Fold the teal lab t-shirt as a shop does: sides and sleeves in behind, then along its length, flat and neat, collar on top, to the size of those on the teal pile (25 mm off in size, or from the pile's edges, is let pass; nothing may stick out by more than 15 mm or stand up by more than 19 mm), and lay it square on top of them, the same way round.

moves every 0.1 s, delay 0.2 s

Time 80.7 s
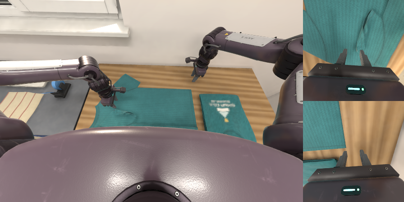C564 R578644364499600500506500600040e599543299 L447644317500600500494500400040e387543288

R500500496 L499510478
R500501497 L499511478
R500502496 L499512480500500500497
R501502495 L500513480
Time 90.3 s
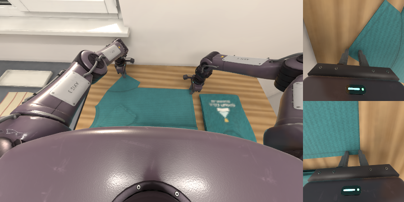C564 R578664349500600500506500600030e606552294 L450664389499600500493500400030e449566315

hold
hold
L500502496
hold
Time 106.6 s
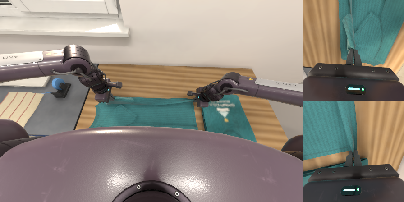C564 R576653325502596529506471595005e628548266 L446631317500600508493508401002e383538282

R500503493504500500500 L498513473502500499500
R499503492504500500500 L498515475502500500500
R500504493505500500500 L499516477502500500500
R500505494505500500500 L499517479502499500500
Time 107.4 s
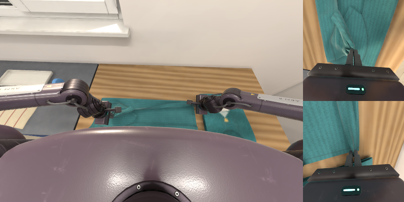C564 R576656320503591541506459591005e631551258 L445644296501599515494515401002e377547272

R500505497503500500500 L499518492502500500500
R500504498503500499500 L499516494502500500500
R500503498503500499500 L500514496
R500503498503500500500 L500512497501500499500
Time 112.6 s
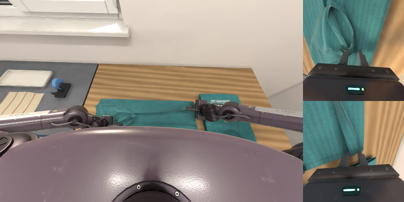C564 R576660317504587549505451587029e631553254 L445658285501598521494521402028e374557259

Le500504495
hold
Le500504495
hold
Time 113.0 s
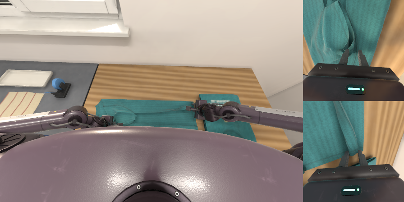C564 R576660317504587549506451587029e631554255 L445658285501598520494520402028e373558257

Le500505495
hold
R500499498499500500512 L500500496499500500512e500504496
R500499494495500501500 L499500495498500500500e501504497
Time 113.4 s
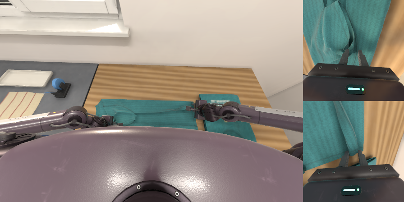C564 R576661317504587549505451587029e631554255 L444658285501598520494520402028e373560255

R499500490492500501500 L499501491497500500500
R499501488492500500500 L500501491497500500500
R499501486492500500500 L500500490497500500500
R500502484491500500500 L499499491497500500500
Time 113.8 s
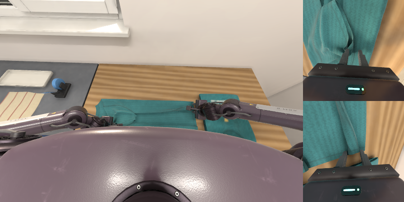C564 R575661315503590543506457590041e631553255 L444658283501598518494518402028e373561253

R500501483491500500500 L499497491497500500500
R500501482492500500500 L500494494497500500500
R499501482492500501500 L500491497496500500500
R499500483492500501500 L500486500496500500500
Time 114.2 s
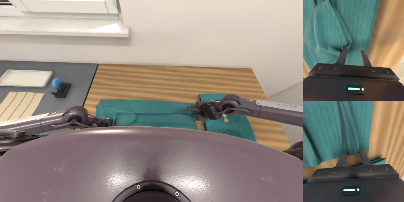C564 R575661309502595531506469595041e631553257 L444658280501599513494513401040e373561253

R499497484492500500500 L500483504497500501500
R499493486492500500500 L501482508497500501500
R499489489493500500500 L500482510497500500500e506517505
R500486491494500500500 L499485510498500500500e504509506
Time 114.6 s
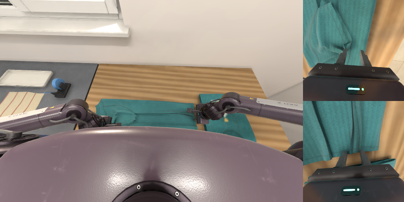C564 R575661301501598519506481598041e631552258 L444652280501600508494508400040e374563256

R500482494495500500500 L500488508498500500500e504498515
R499480495494500501500 L501488510498500501500e502490523
R499480496493500501500 L500490510497500501500e503486524
R500480497493500500500 L500491510497500500500e503485519
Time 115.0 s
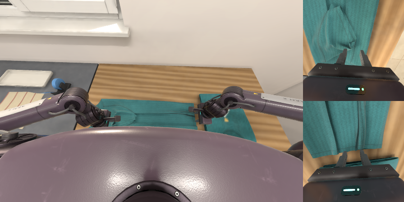C564 R575655297501599510506490599041e631550258 L445645285501600504494504400040e376565260

R500486498495500500500 L500494507e502491510
Le501496504
hold
hold
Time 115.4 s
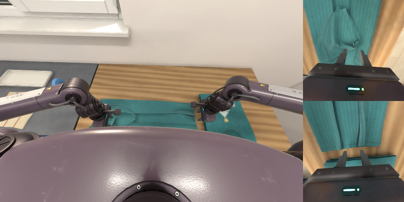C564 R574647296500600501506499600041e631548258 L445641289500600500494500400040e376560267

R493500500500500500497 L503500501500500500497
R484500503 L507502502500500500491
R476501505 L511505504e508507517
R470501506 L513508504500500500486e510505521
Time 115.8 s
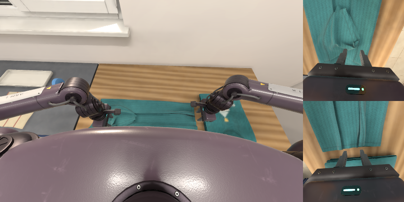C564 R573647297500600500507500600041e630548260 L445641289500600500494500400040e377559269

R467502507 L514509504e512505522
R468503507500499500485 L514509504500500500493e512506521
R470504506 L514510504e512504520
R471504506500500500494 L512511503500500500495e511502518
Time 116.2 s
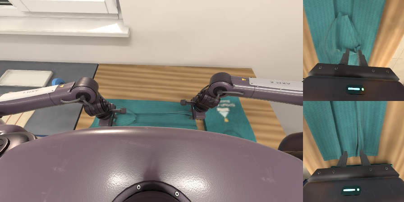C564 R561648299500600500506500600038e624549275 L451645291500600500494500400026e381562276

R473505506 L510512502e510501516
R475507506500500501496 L509512502e510499515
R477508505 L508513502e509499513
R479510505 L508514501e509500512
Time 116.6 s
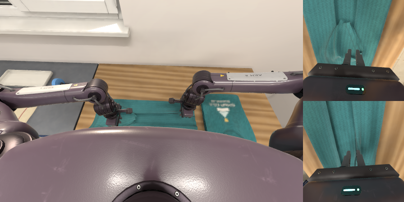C564 R548650303501600500506500600018e613551288 L456650292500600500494500400014e386563284

R482516505 L506515501e508503509
R485521504 L505514501
R489519503 L504512500
R494513502 L502508499
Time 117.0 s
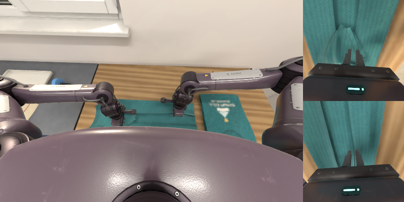C564 R539656306500600500506500600014e605555295 L459657293500600500494500400014e390564289

R500507500 L500504498
R504502499 L497501497
R508501499 L495499495
R510501500 L493499494
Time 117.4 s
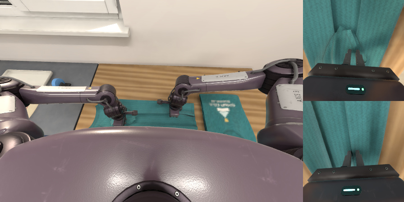C564 R536662307500600500506500600014e601559297 L460660293500600500494500400014e391566289

R513501500 L491500493
R516501499 L489500491
R518500499 L488500490
R519500499 L487500490
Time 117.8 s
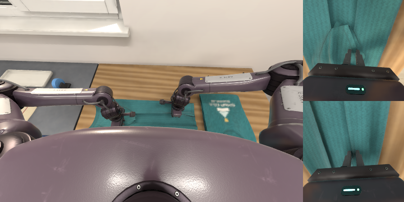C564 R540663307500600500506500600014e605559295 L457661291500600500494500400014e388565286

R520500498 L486499489
R521499498 L485499488
R522499498 L485500487
R523500498 L485500487
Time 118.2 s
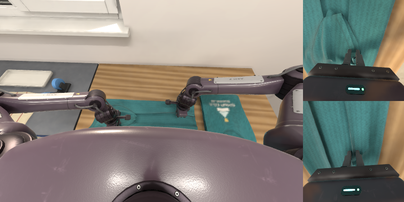C564 R547663307500600500506500600014e611557290 L452661288500600500494500400014e383563279

R522500498 L485499487
R522500498500500499500 L485499487
R522499498 L486499488
R522499499 L487499490
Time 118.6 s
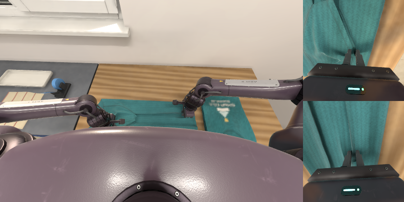C564 R558663306499600500506500600014e618555283 L444661282500600500494500400014e377559270

R521500499 L488500493
R520500498 L489499496
R519500498 L491494499
R518500498 L492488502
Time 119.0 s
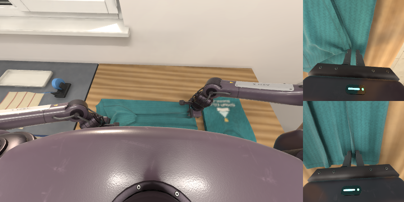C564 R567663306500600500506500600014e623554276 L438660278500600500494500400014e374555261

R517500499 L494484504
R515499499 L495482505
R514495499 L497483506
R512490498 L500485506
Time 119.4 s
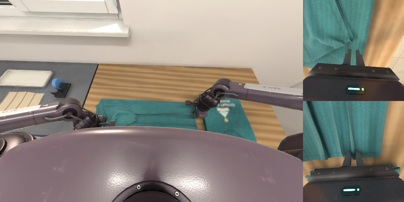C564 R575663305500600500506500600014e626553270 L435656279500600500494500400014e373552255

R510485498 L502487507
R507481499 L504488509
R503481498 L505489510
R499484495 L506490511
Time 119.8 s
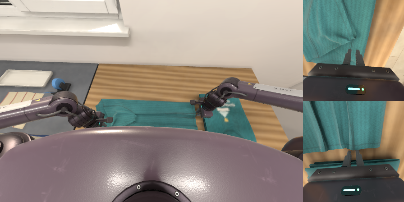C564 R581659305500600500506500600014e629551264 L434649282500600500494500400014e372550254

R496486492 L507491510
R495487490 L508492510
R494489490 L508493508
R494491491 L507495508
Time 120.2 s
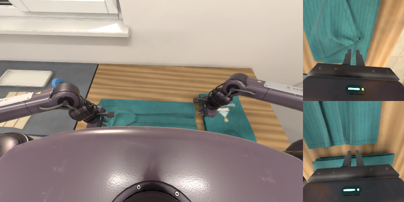C564 R581652303500600500506500600014e630549260 L437645287500600500494500400014e373551260

R495494493 L506496506
R496496495 L504497503
R497498497 L502499501
hold
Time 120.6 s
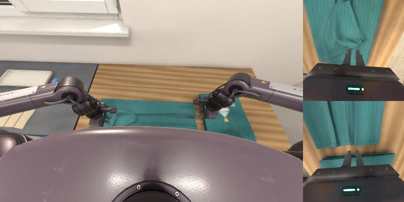C564 R578648300500600500506500600014e631548258 L440642291500600500494500400014e375553265

hold
R500499499
L500500499500500500505
L501502498
L502504497501500500516
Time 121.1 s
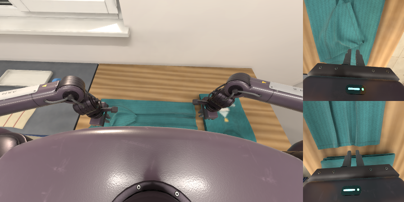C564 R577647299500600500506500600014e631548258 L441642291500600500494500400014e375553266

L502508497
L502511495500500500527
L503512495e502503506
L503513496500500500515e503502508
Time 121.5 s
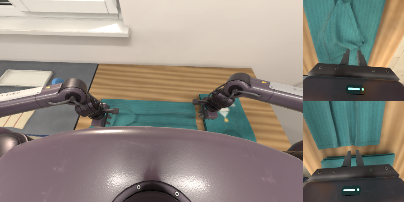C564 R577647299500600500506500600014e631548258 L441645291500600500494500400031e375554267

Re500498502 L502513497
L502513497500501500509
L501513496
L501513497
